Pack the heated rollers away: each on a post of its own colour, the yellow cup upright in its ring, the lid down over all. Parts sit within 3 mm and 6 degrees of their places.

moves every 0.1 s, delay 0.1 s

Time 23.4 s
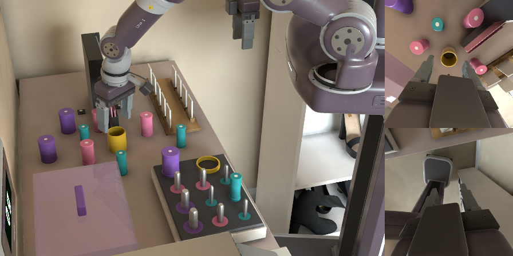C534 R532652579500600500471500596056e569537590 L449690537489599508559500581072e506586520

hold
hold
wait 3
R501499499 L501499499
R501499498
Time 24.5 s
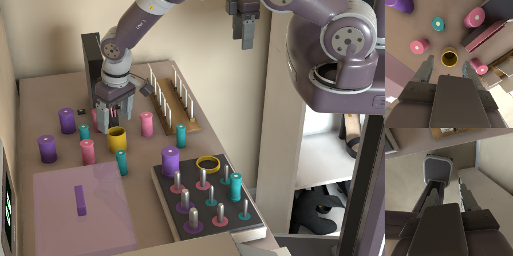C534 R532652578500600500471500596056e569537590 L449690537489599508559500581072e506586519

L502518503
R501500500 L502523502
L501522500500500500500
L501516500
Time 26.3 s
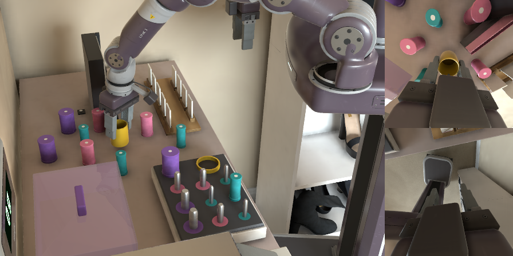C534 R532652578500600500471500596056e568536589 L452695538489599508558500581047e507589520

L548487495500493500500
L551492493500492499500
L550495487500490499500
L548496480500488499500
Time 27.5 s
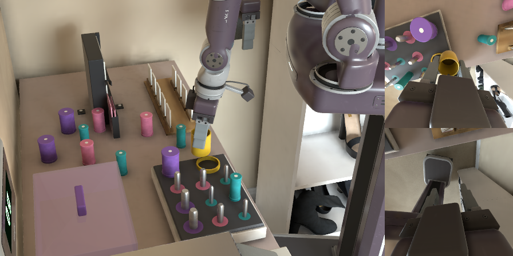C534 R533652578500600500471500596056e568536589 L505686512486599502515500599047e530561508

L508499490500496500500
L503499495
hold
hold
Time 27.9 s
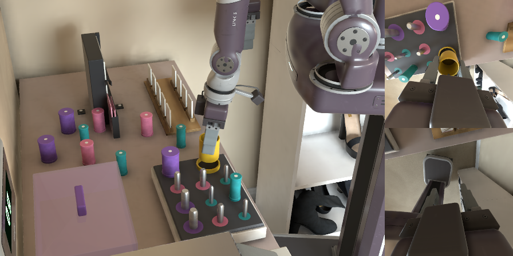C534 R532652578500600500471500596056e568536589 L509685507486599501509500600047e531560505

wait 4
L501500500
hold
hold
hold
L500502499
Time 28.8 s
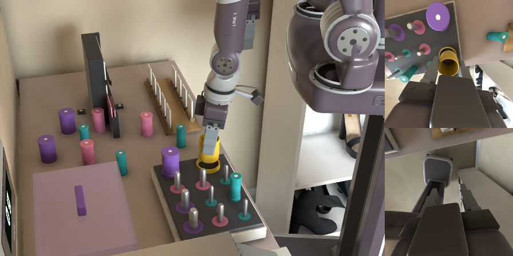C534 R532652578500600500471500596056e568536589 L509685507486599501509500600047e531560505

L499506498
L500508499
L500508500
L501508500
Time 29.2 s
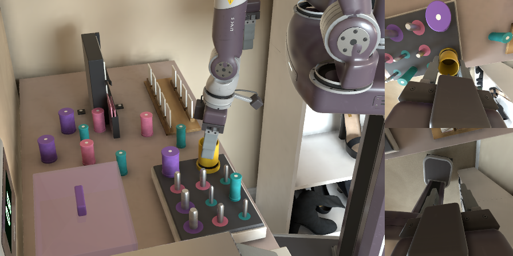C534 R532652578500600500471500596056e568536589 L508688506486599501509500600047e529562504

L501507500
L500505500500500500500
L501503500
L501501500
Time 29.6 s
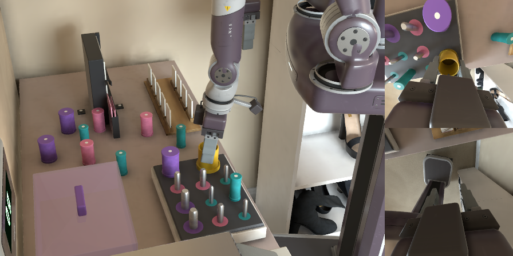C534 R532652578500600500471500596056e568536589 L508691506486599501509500600047e527565505

hold
hold
L501500500500500500515
hold
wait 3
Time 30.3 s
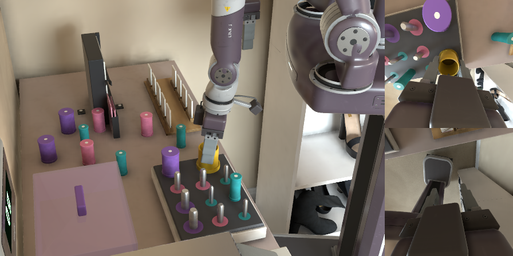C534 R532652578500600500471500596056e568536589 L508692506486599501509500600047e527566505

hold
hold
hold
L500497500
L501493500
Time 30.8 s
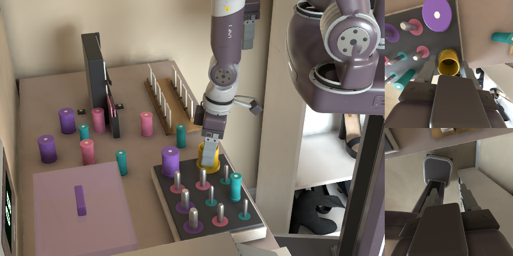C534 R532652578500600500471500596056e568536589 L509692506486599501509500600062e527566505

L501486500
L501479500
L498478508500503499500
L491484521500508498500
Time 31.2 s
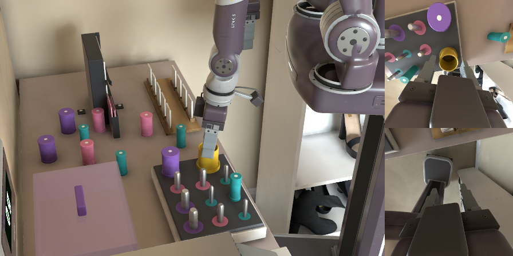C534 R532652578500600500471500596056e568536589 L508685506486599501509500600062e531561504

L485492532499511496488
L481499540499513495500
L480504544499513495500
L480507545499513495500
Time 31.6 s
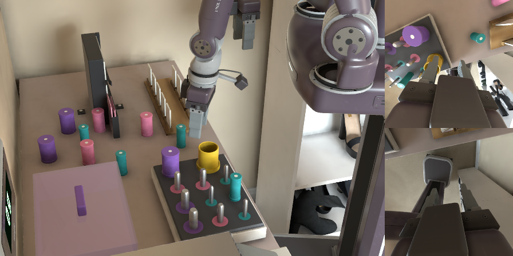C534 R532652578500600500471500596056e568536589 L501682521493600502526500596050e530559512

L482508542499511496500
L484508537499509497500
L488508528500507498500
L492508518500504498500
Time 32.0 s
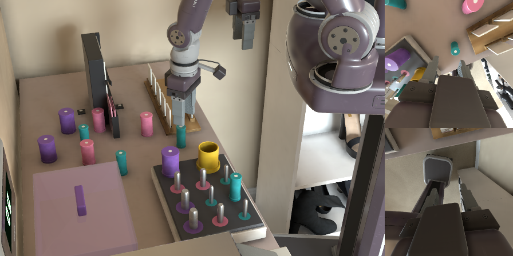C534 R532652579500600500471500596056e568536589 L493686538499600500541501591050e525566524

L497508509
L499505503
hold
L501500499
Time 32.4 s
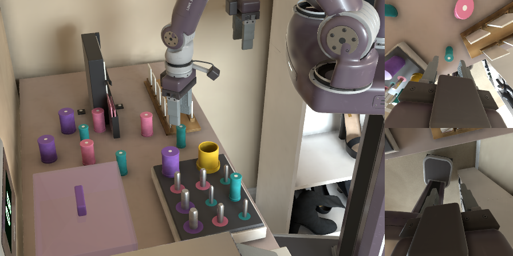C534 R532652579500600500471500596056e568536589 L491689542501600500543500590050e523570527

hold
hold
hold
L502509500
L502519500
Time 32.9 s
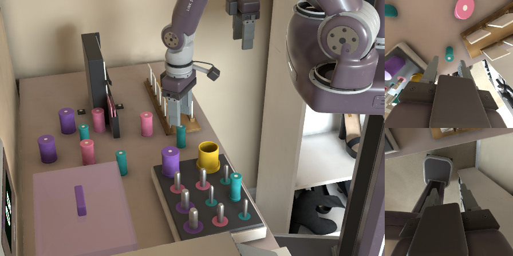C534 R532652579500600500471500596056e568536589 L491689542500600500543500590050e523571527

L502523500
L501523500
L501517500
L501509500
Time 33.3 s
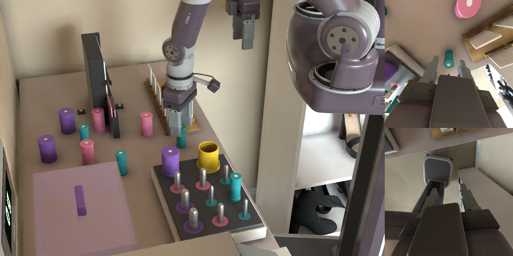C534 R532652579500600500471500596056e568536589 L492698542501600500543500590050e519578529

L501503500
hold
hold
L501499500500501500460
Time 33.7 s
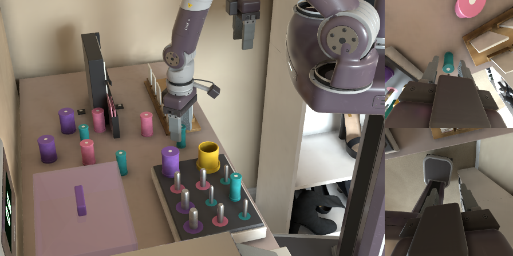C534 R532652579500600500471500596056e568536589 L492701542500600500543500590050e519580529

L501500500500500500460
L501500500500500500460
L501499499500500501490
L501498499500500501490
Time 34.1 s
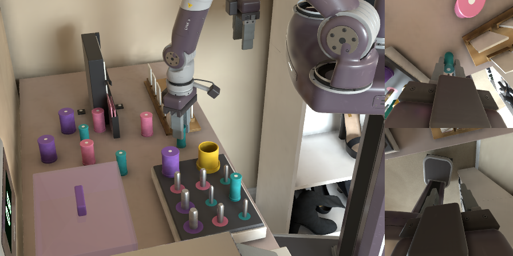C534 R532652579500600500471500596056e568536589 L492701542501600500544500590025e519580529

L500494500500500500490
L501488500
L502477498
L503467496500499500500
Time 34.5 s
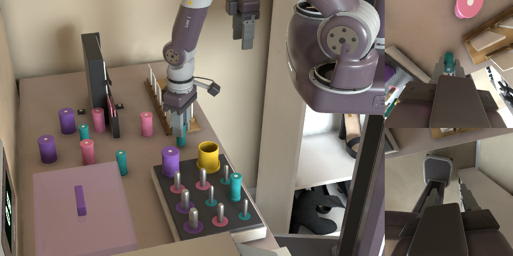C534 R532652579500600500471500596056e568536589 L492699542500600500543500590025e519578529

L505461491500498500500
L509460484500497500500
L514464475500495499500
L518470468499493499500
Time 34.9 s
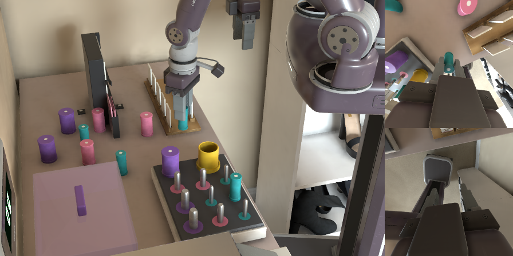C534 R532652579500600500471500596056e568536589 L494683538499600500541500591025e526565524

L522479461499490499500
L524487457500488499500
L525493455500486499500
L526498454499485500500
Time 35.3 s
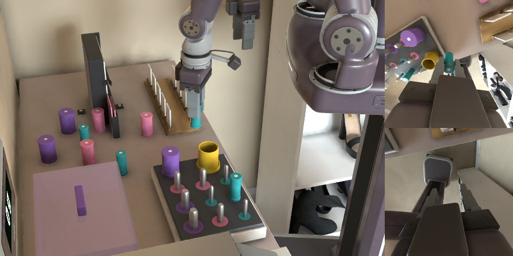C534 R532652578500600500471500596056e568536589 L503673522500600501528499596025e534554513

L525500455499484500500
L524500458499483499500
L521501464499484499500
L517502470499486500500
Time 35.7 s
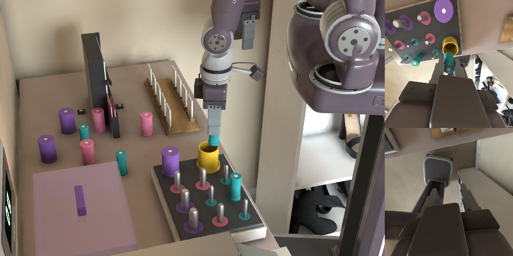C534 R532652578500600500471500596056e568536589 L513673503500600501504499600025e539550502

L512502479499490500500
L508501486499493499500
L505501492499496499500
L503501497499498500500
